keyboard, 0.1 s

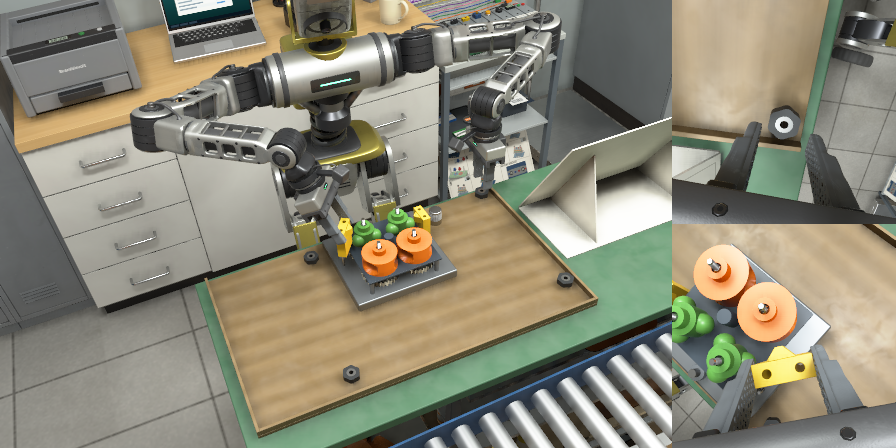R -69 891 990, 42 90 -12, -26 0 -97, 47. L 257 1001 1257, 0 100 0, -28 1 96, 40. Base. Camera 1065, -6 66 75, 100 9 0

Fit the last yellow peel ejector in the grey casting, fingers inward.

R> a3 f4 w9 q7 x11
